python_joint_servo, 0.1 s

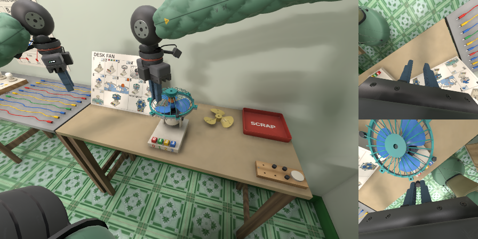R joints 122 2 -101 105 -61 74 120, 519 268 238, 0 0 -100, -41 -91 1, 12. L joints 133 99 -106 125 99 -114 -12, 459 604 247, 0 0 -100, 65 76 0, 28. Torso joints 522. Camera 138 38 510, 71 27 -65, 36 -93 0
right.servo_j([2.132, 0.031, -1.761, 1.840, -1.056, 1.286, 2.099])
right.gripper.move(0.012)
left.servo_j([2.313, 1.736, -1.857, 2.182, 1.736, -1.995, -0.210])
left.gripper.move(0.028)
torso.move(0.522)

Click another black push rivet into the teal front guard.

right.servo_j([2.108, -0.023, -1.779, 1.803, -1.081, 1.255, 2.122])
right.gripper.move(0.000)
left.servo_j([2.313, 1.735, -1.857, 2.183, 1.737, -1.995, -0.208])
